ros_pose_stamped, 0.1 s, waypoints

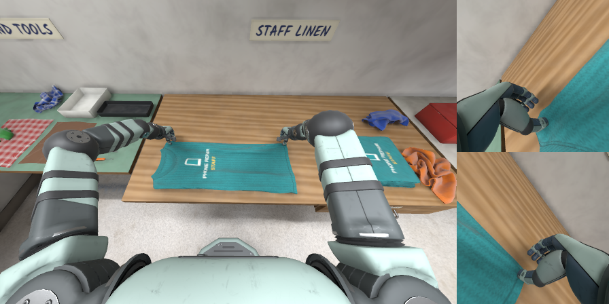R 655 -291 841, 0 0 -100, 100 -2 0, 31, tips 12 18 105, 18 61 105, 3 61 105, -11 62 102. L 659 306 842, 1 0 -100, -100 2 -1, 31, tips 12 -18 105, 18 -61 106, 3 -61 105, -10 -62 102. Base. Head 0 55. Camera 129 1 1490, 57 0 -82, 0 -100 0
right_pose: {position: {x: 0.6554, y: -0.2911, z: 0.8413}, orientation: {x: -0.715, y: -0.699, z: -0.001, w: 0.000}}
right_gripper: {position: 0.0307}
right_thumb: {thumb_x: 0.0121, thumb_y: 0.0177, thumb_z: 0.1047}
right_index: {index_x: 0.0176, index_y: 0.0610, index_z: 0.1054}
right_middle: {middle_x: 0.0030, middle_y: 0.0610, middle_z: 0.1052}
right_ring: {ring_x: -0.0110, ring_y: 0.0616, ring_z: 0.1025}
left_pose: {position: {x: 0.6588, y: 0.3063, z: 0.8418}, orientation: {x: -0.701, y: 0.714, z: -0.001, w: 0.003}}
left_gripper: {position: 0.0305}
left_thumb: {thumb_x: 0.0123, thumb_y: -0.0178, thumb_z: 0.1046}
left_index: {index_x: 0.0176, index_y: -0.0609, index_z: 0.1056}
left_middle: {middle_x: 0.0035, middle_y: -0.0610, middle_z: 0.1054}
left_ring: {ring_x: -0.0105, ring_y: -0.0615, ring_z: 0.1024}
base: {forward: 0.0000, left: 0.0000, turn_left: 0.000}
head: {pan: 0.001, tilt: 0.960}

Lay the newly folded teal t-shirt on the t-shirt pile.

right_pose: {position: {x: 0.6554, y: -0.2911, z: 0.8563}, orientation: {x: -0.716, y: -0.698, z: 0.000, w: 0.000}}
right_gripper: {position: 0.0366}
right_thumb: {thumb_x: 0.0131, thumb_y: 0.0137, thumb_z: 0.1046}
right_index: {index_x: 0.0176, index_y: 0.0650, index_z: 0.1054}
right_middle: {middle_x: 0.0030, middle_y: 0.0650, middle_z: 0.1052}
right_ring: {ring_x: -0.0110, ring_y: 0.0656, ring_z: 0.1025}
left_pose: {position: {x: 0.6588, y: 0.3063, z: 0.8568}, orientation: {x: -0.700, y: 0.714, z: -0.002, w: 0.003}}
left_gripper: {position: 0.0363}
left_thumb: {thumb_x: 0.0123, thumb_y: -0.0138, thumb_z: 0.1046}
left_index: {index_x: 0.0176, index_y: -0.0649, index_z: 0.1056}
left_middle: {middle_x: 0.0034, middle_y: -0.0650, middle_z: 0.1054}
left_ring: {ring_x: -0.0105, ring_y: -0.0655, ring_z: 0.1024}
base: {forward: 0.0001, left: 0.0000, turn_left: 0.000}
head: {pan: -0.005, tilt: 0.958}
